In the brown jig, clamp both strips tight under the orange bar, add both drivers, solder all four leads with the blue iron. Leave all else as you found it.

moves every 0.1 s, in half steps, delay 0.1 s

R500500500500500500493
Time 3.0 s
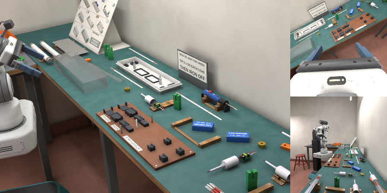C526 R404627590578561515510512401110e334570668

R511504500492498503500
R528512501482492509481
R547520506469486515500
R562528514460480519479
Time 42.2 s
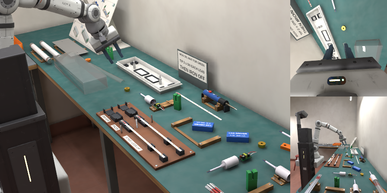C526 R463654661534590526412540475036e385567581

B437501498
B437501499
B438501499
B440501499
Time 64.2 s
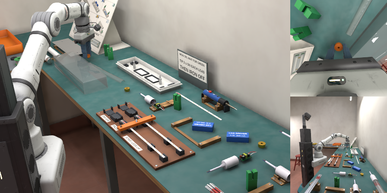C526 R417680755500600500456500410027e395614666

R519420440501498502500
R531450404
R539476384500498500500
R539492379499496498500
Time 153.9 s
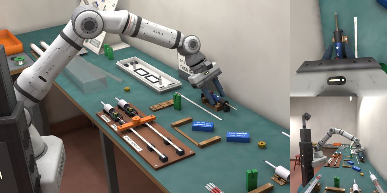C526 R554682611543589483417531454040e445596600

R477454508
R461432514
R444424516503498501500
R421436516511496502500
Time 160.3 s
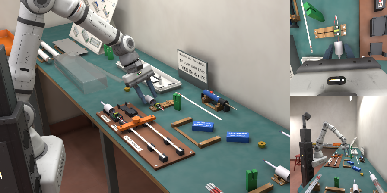C526 R491683627537592483415526454038e408573601

R464412507506512500500
R469430490515530499500
R481460471521546499500
R492486460522554501500
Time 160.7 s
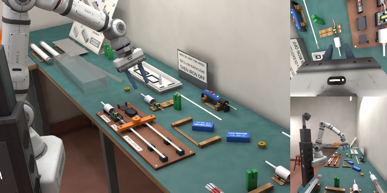C526 R485668626535592485409529470038e396568595

R493496458522556501500
R493502456522558501500
R494502455522558501500
R495502457520556503500
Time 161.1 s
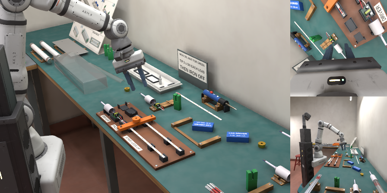C526 R483667617528595487406530515038e393567591

R495500457518556504500
R495500457516558503500
R494500455516558503500
R494500455516558503500
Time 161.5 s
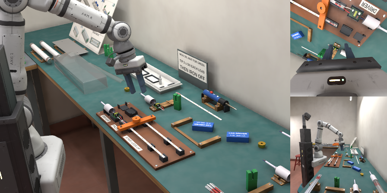C526 R482668608521597490420523556038e392567588

R495500457514558503500
R496500459512558504500
R495500457513558506500
R493500456513558506500
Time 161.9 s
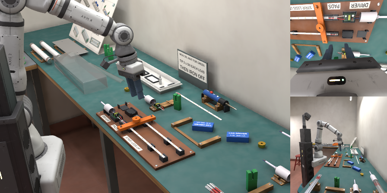C526 R481668599515599493451513586038e392567586

R493502458511558507500
R495502457508560505500
R495500457508560505500
R493498458507558508500
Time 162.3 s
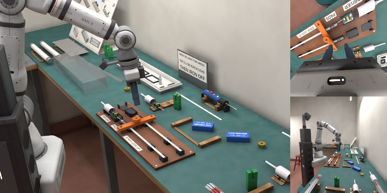C526 R480668589508600497493504600038e393567584

R495500457505558509500
R496502461505554507500
R495502468505544507500
R496514478502528506500
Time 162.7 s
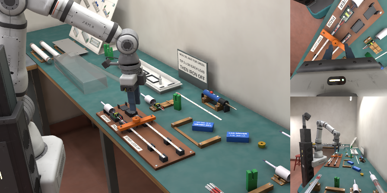C526 R479668581502600500533500594038e395567582

R500528489501514502500
R499522498500506500500
hold
R500500500
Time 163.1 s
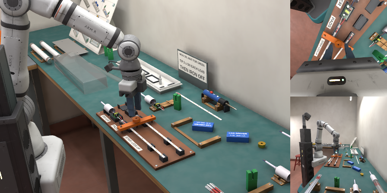C526 R479672578500600500543500590038e398568581

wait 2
R502510499
R504522499
R504526499
R502522499
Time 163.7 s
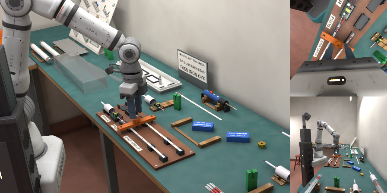C526 R480675578500600500542500591038e399568581

R500520500
R498518501
hold
R500502500
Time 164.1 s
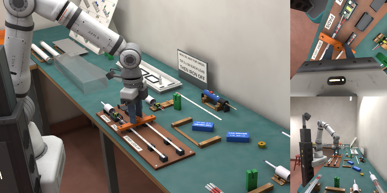C526 R479679578500600500542500591038e402569581

hold
R500500500500500500462
hold
hold
hold
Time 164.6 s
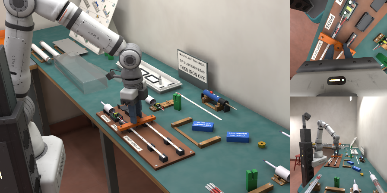C526 R479679578500600500542500591027e402569581

hold
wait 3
R503500501500476500500
R503500501500450500500
R503500501500422500500
